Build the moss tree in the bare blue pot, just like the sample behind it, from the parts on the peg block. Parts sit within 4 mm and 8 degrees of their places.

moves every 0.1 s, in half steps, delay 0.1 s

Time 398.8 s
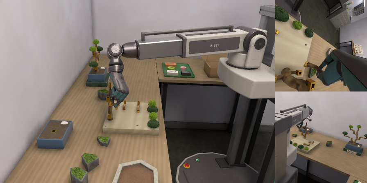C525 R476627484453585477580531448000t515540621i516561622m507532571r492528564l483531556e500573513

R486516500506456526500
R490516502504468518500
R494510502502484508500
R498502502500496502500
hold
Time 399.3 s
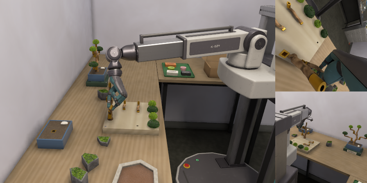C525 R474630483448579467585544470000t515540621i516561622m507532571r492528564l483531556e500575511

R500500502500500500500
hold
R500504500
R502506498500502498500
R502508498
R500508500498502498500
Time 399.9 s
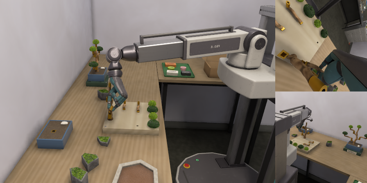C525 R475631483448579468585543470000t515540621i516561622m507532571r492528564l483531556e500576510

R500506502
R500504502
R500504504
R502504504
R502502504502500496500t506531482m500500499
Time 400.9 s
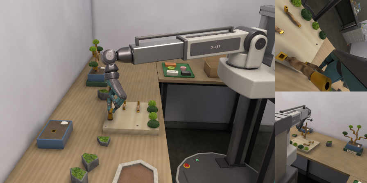C525 R474634483459588475590534472000t515540621i516561622m507532570r492528564l483531556e493577506

R486504494514498478500
R486504496512498476500
R486504496510500476500
R488504496506500478500
R490506498506498480500
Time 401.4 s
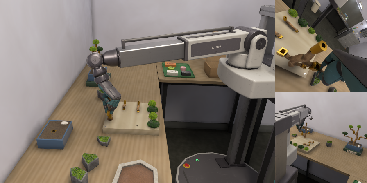C525 R472635481479596484596516476000t515540621i516561622m507532570r492528564l483531556e478579500

R494508498506498488500
R496510496506500496500
R500508498504500500500
hold
hold
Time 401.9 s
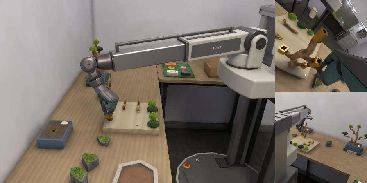C525 R471637481485598488597512477000t515540621i516561622m507532570r492528564l483531556e475582497

hold
R498502500
R498506500502500500500
R500510498
R500510498504502500500
R498510500506502500500t507530482
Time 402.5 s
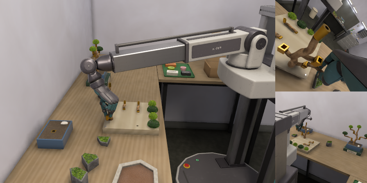C525 R471639480485598490596513477000t515540621i516561622m507532570r492528564l483531556e475583495

R498510500506500500500
hold
hold
hold
hold
Rt504524488i504474490
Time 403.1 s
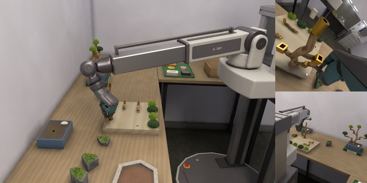C525 R471641480485599493596513477000t516540621i516561622m507532570r492528564l483531556e474584494

Rt501508497i501491498r500500499
Rt500499500i499500500r500501500
Ri499500500r499500500
Ri500501500r499500500
Rt501500499i500501500r500500499
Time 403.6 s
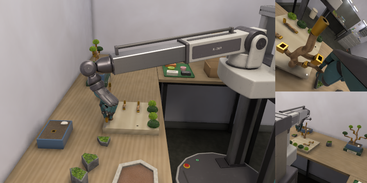C525 R471641480485599493596513477000t515537622i516562622m507532570r492529564l483531557e474584494

Rt501498499i500503500r500500499
Rt500496499i499504500
hold
Rt500495501m500501507r500500503l499501504
R500498502t500495501m500501506r499501506l500500505
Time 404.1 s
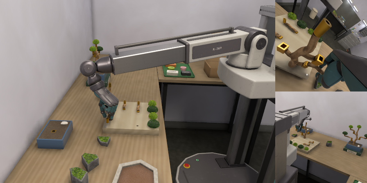C525 R471641480485599492596513477001t516533621i515567623m507532571r492529565l483531557e474584494

R508482502500504500500m499502511l500501510
R516466502502514500500i500499500m499502507r499502509l500500505
R526464502502534502500t499499500m500501504l500500506
R534472503502552502500m500501503l500500505
R538480507502562502500m500501503r500501503l500501505
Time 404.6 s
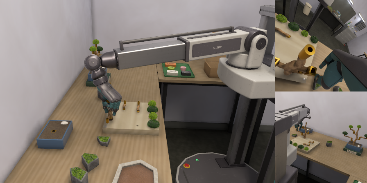C525 R475634480483598497591515461006t515530622i515566623m506534581r491530576l482531566e479579496

R538486511502566502500m500502506l500501502
R536490515500568504500l500501502
R534492519498568504500m500501503l500501502
R532494525496568504500
R529496529496568506500
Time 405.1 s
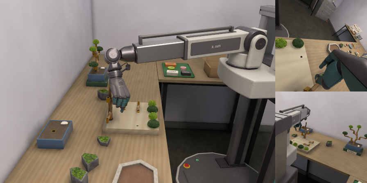C525 R486631485482598509544516412006t515530622i515566623m506536587r491531578l482532570e503575510

R527498536496568506500
R525500542494566504500
R521504546494566504500
R517506548494566502500
R513508552494568502500
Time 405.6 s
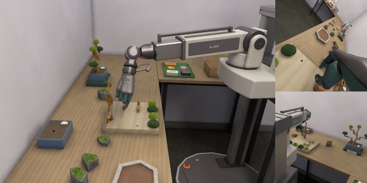C525 R492632496487598515482512402006t515530622i515566623m506536587r491531578l482532570e525576522

R509510554494568502500
R505510554494568500500
R501512554494568500500
R495514552496568498500
R491516550498566496500
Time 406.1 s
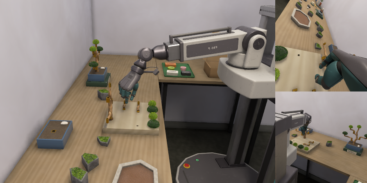C525 R494635510497599514426507433006t515530622i515566623m506536587r491531578l482532570e538579529

R487518548500566496500
R485518548502568496500
R481520546502568494500
R479522544504568494500
R477526540506566494500
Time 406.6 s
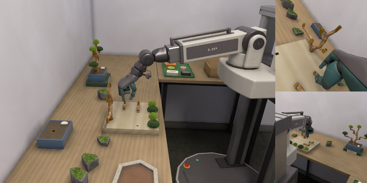C525 R490640523510599511401511489006t515530622i515566623m506536587r491531578l482532570e537583528

R477530538508562492500
R481532530508550492500
R486532522506534494500
R492520512504516498500
hold
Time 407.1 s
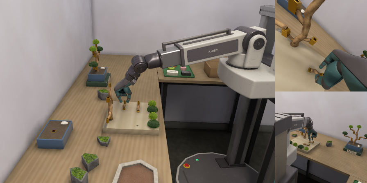C525 R487647530518598509405515528006t515530622i515566623m506536587r491531578l482532570e529588525

R498500500502500500500
hold
R500502502
R502514502
R502524502
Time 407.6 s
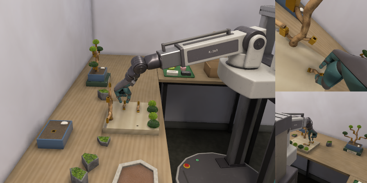C525 R487647530518598510405515528006t515530622i515566623m506536587r491531578l482532570e529588525

R502528502
R502524504
R500514502
hold
hold
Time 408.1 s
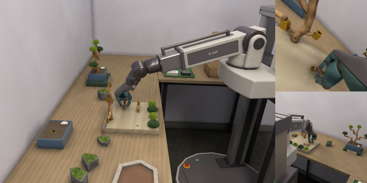C525 R488653530518598510405515528006t515530622i515566623m506536587r491531578l482532570e529593525

R500500502t500501501i500498500
Rt500504500i501495499
Ri501495499
Rt500505500
Rt500504500i499502500
Rt500504500i499508501
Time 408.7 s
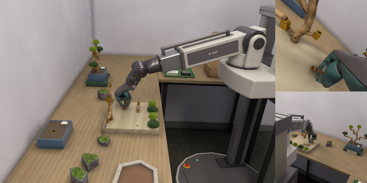C525 R488653530518598510405515528000t515535622i516562622m506536587r491531578l482532570e529593525

Rt500504500
Rt500504500i499506501
Rt500504500i500503500
Rt500500499i501500500
Rt501513494i502486497m500499498r500499498l501500499
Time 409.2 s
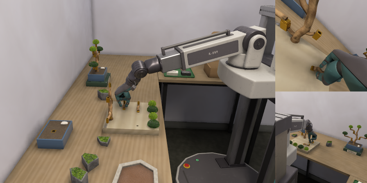C525 R488653530518598510405515528000t515538622i515570623m506536587r491531578l482532570e529593525

Rt503525487i504473492m500498496r500499496l501499496
Rt505532481i505466487m500498496l502499496
Rt505530482i505471488m500498496r500499496l502499496
Rm500498496r500499496l502499496
Rm500498496r500499496l501499496
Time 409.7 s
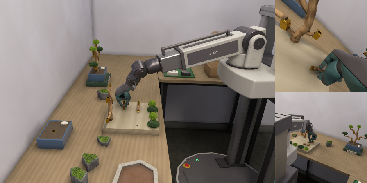C525 R488653530518598510405515528000t515541620i516562622m506535584r492530574l484531565e529593525

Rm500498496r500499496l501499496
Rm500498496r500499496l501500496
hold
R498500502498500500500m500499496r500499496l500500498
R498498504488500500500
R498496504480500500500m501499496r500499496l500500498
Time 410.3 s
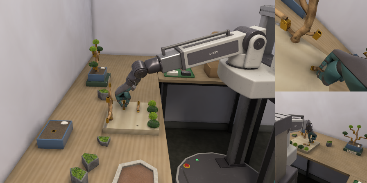C525 R488653530518598508405515528000t515541620i516562622m506535580r492528569l484530559e530593527

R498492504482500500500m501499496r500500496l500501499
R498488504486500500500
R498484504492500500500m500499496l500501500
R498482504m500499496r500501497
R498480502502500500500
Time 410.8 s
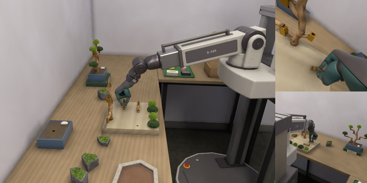C525 R488651531518598497405518526000t516541620i516562622m507534576r492528566l483531557e530591532

R500478500504498500500t503522486i504478490m500499496
R502470496500482504500i504477490
R502464490496466508500t498492505i498513503m499503513r499502514l499501514
R502474494496474506500t499495505i498509502
Rt499496504i498507501
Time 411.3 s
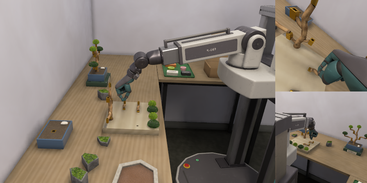C525 R488643530515599499402515513000t516548618i517558621m507534574r492529567l483531559e532585533

Ri499500500
Ri500499500
Rm500500503
Ri500498500
Ri501496499
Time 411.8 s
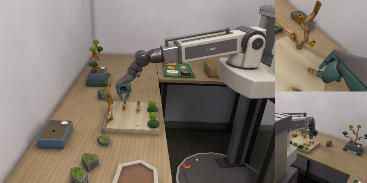C525 R488642529514599499401514509000t516542622i516564622m506536585r491531578l482532570e533584534

Ri501495499
hold
Ri499504501
hold
Rt498500500i499503501
Ri500498500
